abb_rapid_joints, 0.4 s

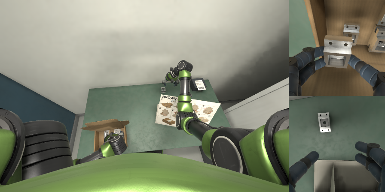R joints 5 20 88 35 -103 92, 604 -218 195, 10 -11 -99, 1 -99 12, 62, tips 0 -40 145, 12 39 146, -12 39 147. L joints -61 -46 129 -33 -109 -19, 210 201 117, 40 -3 -92, -9 99 -8, 33, tips 0 25 144, 12 -25 146, -12 -25 147. Torso joints 770. Base. Head 0 62. Camera 97 1 937, 47 0 -88, 0 -100 0
T_ROB_R: MoveAbsJ [4.8,20.2,88.0,34.8,-103.4,92.2], vmax, fine, tool0;
T_ROB_R: g_MoveTo 61.5;
T_ROB_R: Set_thumb [0.0,-39.9,145.3];
T_ROB_R: Set_index [11.5,38.7,146.4];
T_ROB_R: Set_middle [-11.5,38.7,146.6];
T_ROB_L: MoveAbsJ [-60.7,-45.6,129.2,-33.0,-109.1,-18.8], vmax, fine, tool0;
T_ROB_L: g_MoveTo 33.4;
T_ROB_L: Set_thumb [0.0,25.4,144.2];
T_ROB_L: Set_index [11.5,-25.3,146.3];
T_ROB_L: Set_middle [-11.5,-25.0,146.7];
Set_torso [770.1];
Set_base [0.0,0.0,0.0];
Set_head [0.0,62.0];

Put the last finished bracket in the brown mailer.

T_ROB_R: MoveAbsJ [4.8,27.3,61.5,40.0,-86.7,80.0], vmax, fine, tool0;
T_ROB_R: g_MoveTo 61.8;
T_ROB_R: Set_thumb [0.0,-40.3,145.3];
T_ROB_R: Set_index [11.5,38.6,146.3];
T_ROB_R: Set_middle [-11.5,38.8,146.6];
T_ROB_L: MoveAbsJ [-58.0,-45.8,126.8,-36.1,-110.5,-17.9], vmax, fine, tool0;
T_ROB_L: g_MoveTo 18.8;
T_ROB_L: Set_thumb [0.0,-3.8,131.9];
T_ROB_L: Set_index [11.5,-1.9,137.9];
T_ROB_L: Set_middle [-11.5,0.4,137.2];
